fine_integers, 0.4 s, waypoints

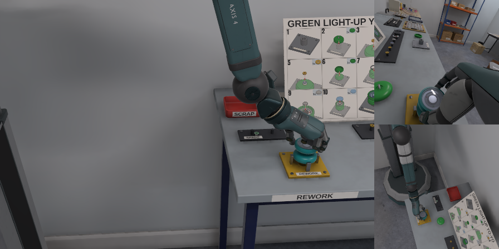R 674 -77 65, 29 33 -90, 77 -64 1, 34, tips 16 12 124, 15 78 126, 6 44 66. Camera 263 -808 627, 14 83 -53, 98 -17 -2
67381,-7690,6467,-26246,-12281,-6130,3416,1563,1183,12446,1546,7822,12564,637,4377,6550

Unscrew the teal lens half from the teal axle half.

67511,-7536,6586,-24619,-18754,-1187,1939,1552,1833,12343,1613,7169,12514,635,4374,6517
